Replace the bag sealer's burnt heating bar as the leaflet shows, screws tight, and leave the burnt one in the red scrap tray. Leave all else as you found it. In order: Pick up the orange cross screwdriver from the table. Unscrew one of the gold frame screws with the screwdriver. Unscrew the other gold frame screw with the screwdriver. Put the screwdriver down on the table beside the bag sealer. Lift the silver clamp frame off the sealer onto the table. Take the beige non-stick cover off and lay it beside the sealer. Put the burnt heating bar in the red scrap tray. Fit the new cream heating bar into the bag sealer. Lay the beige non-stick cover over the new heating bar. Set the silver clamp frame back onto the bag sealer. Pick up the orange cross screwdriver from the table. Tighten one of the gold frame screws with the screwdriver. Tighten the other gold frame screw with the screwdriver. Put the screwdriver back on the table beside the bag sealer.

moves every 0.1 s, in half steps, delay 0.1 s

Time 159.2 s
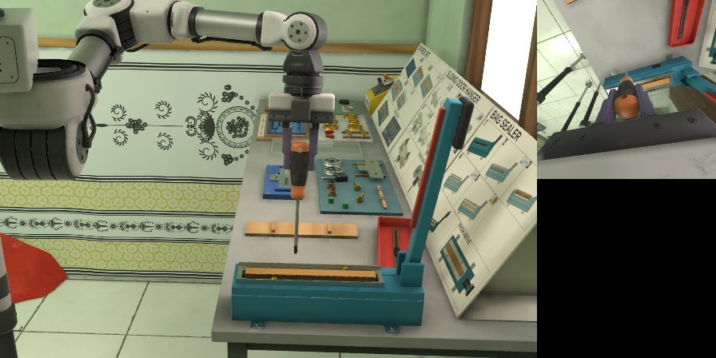C521 R513593517499599484600500490032e428539552

R488456462506498500500e504484493
R480464437508496500500e513490495
R473476418510496499500e519488493
R470490406512494499500e530494495
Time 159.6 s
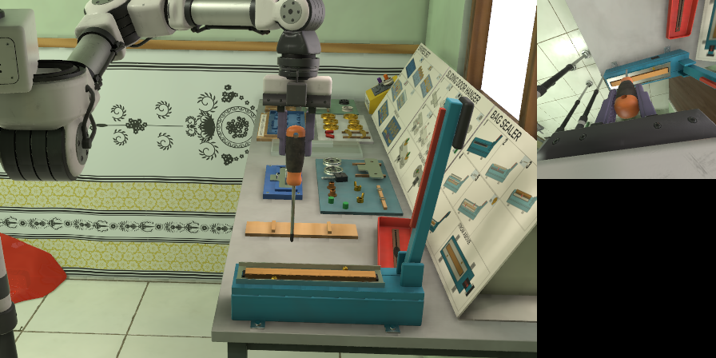C521 R509585505499600490600500493032e429537551

R470496404515494500500e541494492
R472500414513496501500e544498493
R477500432510496499500e546506493
R486500460e532514498
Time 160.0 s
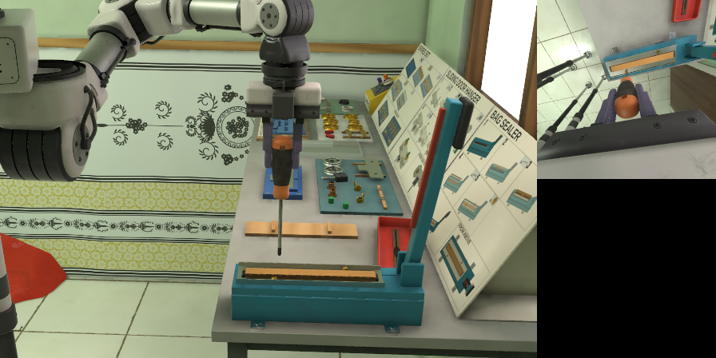C521 R504585488500600500600500497032e438536549

R494500485
R500500498
hold
hold
R498518499
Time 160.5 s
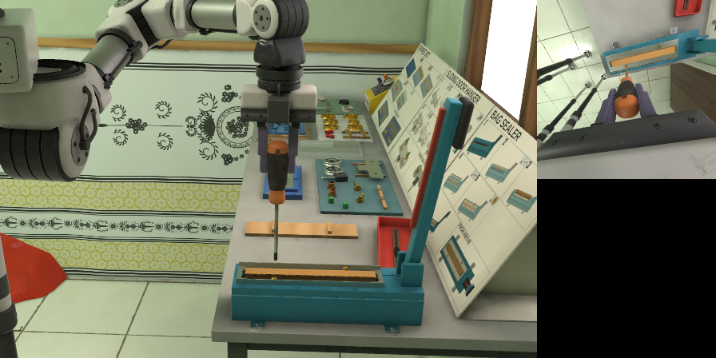C521 R503585486500600500600500497032e440538550

R495536497
R495538497
R500528498
R500522500
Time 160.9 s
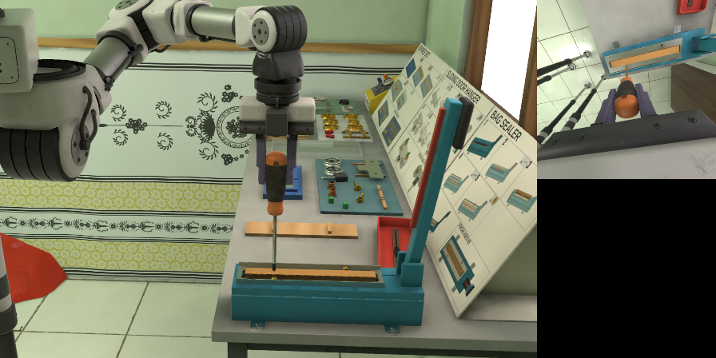C521 R503591486500600500600500497032e440540550

R500518500500508500500
R500512500500550500500
R501506498498594500500
R501506498499620502500e527562510
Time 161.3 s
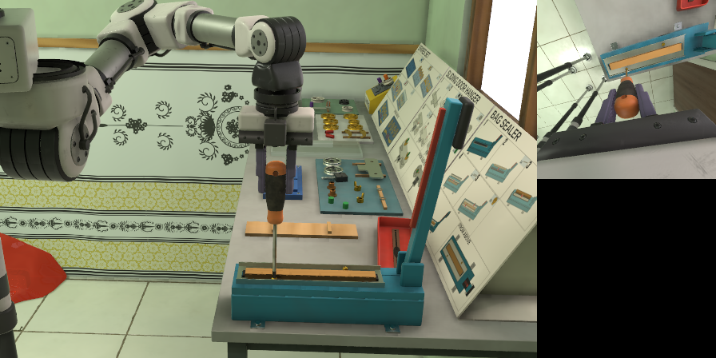C521 R503593486501600501597499476032e442544551

R501506496499626502500
R499506496498626500500e511528503
R499506496498626500500e503516503
R499506496499626502500e502500500
